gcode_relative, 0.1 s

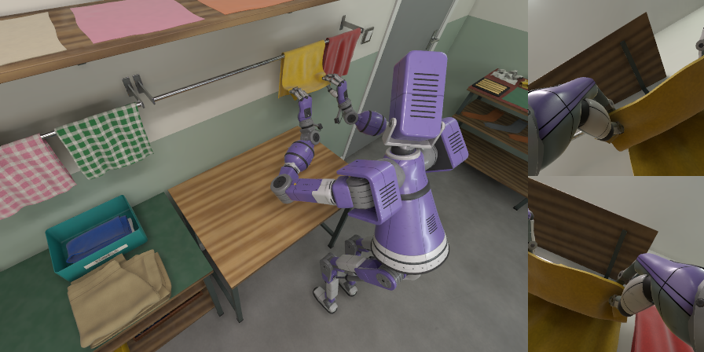R 605 -143 434, 92 32 25, -26 0 97, 0, tips 17 47 121, 23 57 126, 3 53 123, -12 50 122. L 604 31 436, 96 -7 26, 26 -2 -97, 0, tips 15 -41 124, 22 -50 126, 4 -48 125, -13 -47 122. Base. Camera -171 756 1052, 53 -39 -75, -57 -82 2

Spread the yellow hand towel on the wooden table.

T1 G91 G1 X-5.0 Y0.1 Z11.1 A0.0 B2.3 C0.5 S0.0
T2 G91 G1 X-4.4 Y-0.2 Z10.8 A0.2 B2.4 C0.2 S0.0
